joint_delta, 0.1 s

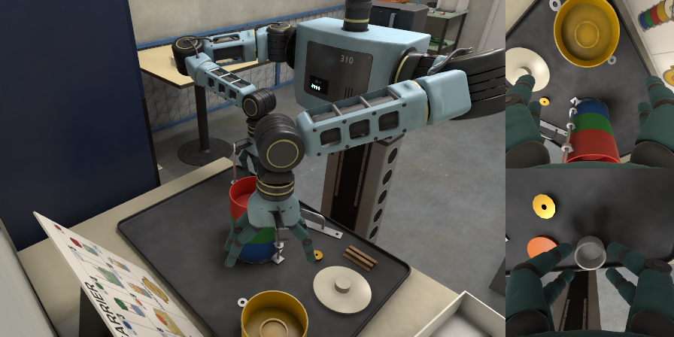R joints 85 41 -105 134 -105 80 10, 298 -96 54, 0 0 -100, -8 -100 0, 40, tips 19 -28 131, 19 28 131, -19 29 131, -19 -28 131. L joints 114 33 -123 79 -66 74 -1, 562 205 161, 3 -2 -100, 79 -61 3, 112, tips 19 72 128, 19 -71 128, -19 -72 128, -19 72 128. Torso joints 673. Base. Camera 891 513 629, -57 -61 -55, -73 69 0

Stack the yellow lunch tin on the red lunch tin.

R500500500500500500500501t500500500i500501500m500501500r500499500 L414479491366499480424500t500501500i500499500m500500500r500500500 B500500500
